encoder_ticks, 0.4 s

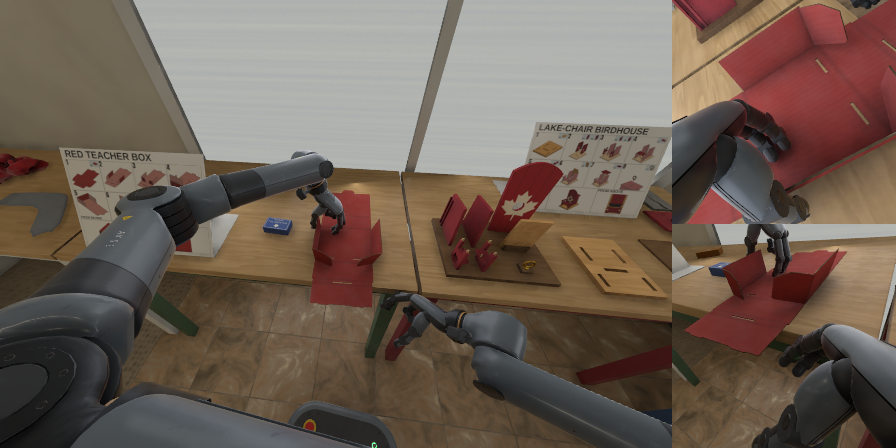R joints 9 77 -57 136 39 -18 66, 365 -82 -7, -27 63 -73, 94 32 -7, 76, tips 17 0 124, 28 93 125, 6 93 124, -13 40 66. L joints 66 46 -67 76 97 -71 -40, 618 153 27, -15 27 -95, -17 94 29, 51, tips 17 -12 124, 27 -81 125, 6 -78 124, -13 -40 65. Torso joints 608. Base. Head 11 46. Camera 127 15 564, 68 14 -72, 20 -98 0
2152,2923,1397,3592,2495,1839,2803,76,17,0,124,28,93,125,6,93,124,-13,40,66,2795,2572,1289,2908,3149,1242,1595,51,17,-12,124,27,-81,125,6,-78,124,-13,-40,65,608,0,0,2048,2178,2569

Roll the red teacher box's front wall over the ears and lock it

2150,2795,1371,3556,2395,1767,2854,80,17,-1,123,28,95,125,6,95,124,-13,40,67,2797,2565,1274,2895,3146,1242,1592,53,17,-12,124,27,-81,125,6,-82,125,-13,-40,65,606,0,0,2048,2179,2569
